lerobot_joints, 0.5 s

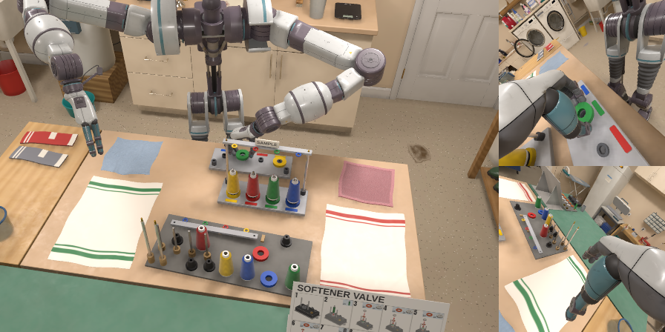R joints 30 108 -19 124 94 -44 17, 522 -447 337, 0 0 -100, 96 26 0, 119, tips 21 -14 152, 30 130 154, 6 130 155. L joints 94 56 -112 132 95 -45 -50, 341 91 53, 0 2 -100, 44 90 2, 50, tips 21 -22 153, 33 -91 154, 9 -93 154. Torso joints 548. Base. Camera 1786 -71 1372, -71 9 -69, 12 99 1
{"right_j1.pos": 29.7, "right_j2.pos": 108.1, "right_j3.pos": -18.8, "right_j4.pos": 124.4, "right_j5.pos": 94.1, "right_j6.pos": -44.3, "right_j7.pos": 17.3, "right_grip.pos": 100, "right_thumb_x.pos": 21.3, "right_thumb_y.pos": -13.6, "right_thumb_z.pos": 151.9, "right_index_x.pos": 29.9, "right_index_y.pos": 129.6, "right_index_z.pos": 153.6, "right_middle_x.pos": 5.7, "right_middle_y.pos": 130.3, "right_middle_z.pos": 154.5, "left_j1.pos": 93.6, "left_j2.pos": 55.6, "left_j3.pos": -112.3, "left_j4.pos": 132.1, "left_j5.pos": 95.1, "left_j6.pos": -45.4, "left_j7.pos": -50.1, "left_grip.pos": 42, "left_thumb_x.pos": 21.3, "left_thumb_y.pos": -21.7, "left_thumb_z.pos": 153.3, "left_index_x.pos": 33.5, "left_index_y.pos": -91.4, "left_index_z.pos": 154.2, "left_middle_x.pos": 9.4, "left_middle_y.pos": -93.0, "left_middle_z.pos": 154.2, "t1.pos": 547.9, "forward.pos": 0.0, "left.pos": 0.0, "turn_left.pos": 0.0}

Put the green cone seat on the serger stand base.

{"right_j1.pos": 29.8, "right_j2.pos": 108.2, "right_j3.pos": -18.9, "right_j4.pos": 124.5, "right_j5.pos": 94.2, "right_j6.pos": -44.3, "right_j7.pos": 17.3, "right_grip.pos": 100, "right_thumb_x.pos": 21.2, "right_thumb_y.pos": -13.5, "right_thumb_z.pos": 151.9, "right_index_x.pos": 30.0, "right_index_y.pos": 129.5, "right_index_z.pos": 153.6, "right_middle_x.pos": 5.7, "right_middle_y.pos": 130.2, "right_middle_z.pos": 154.5, "left_j1.pos": 92.0, "left_j2.pos": 55.2, "left_j3.pos": -112.7, "left_j4.pos": 131.0, "left_j5.pos": 93.9, "left_j6.pos": -44.6, "left_j7.pos": -50.7, "left_grip.pos": 30, "left_thumb_x.pos": 22.7, "left_thumb_y.pos": -32.6, "left_thumb_z.pos": 152.2, "left_index_x.pos": 32.8, "left_index_y.pos": -86.1, "left_index_z.pos": 153.4, "left_middle_x.pos": 9.3, "left_middle_y.pos": -87.6, "left_middle_z.pos": 153.1, "t1.pos": 547.9, "forward.pos": -0.2, "left.pos": 0.1, "turn_left.pos": 0.0}
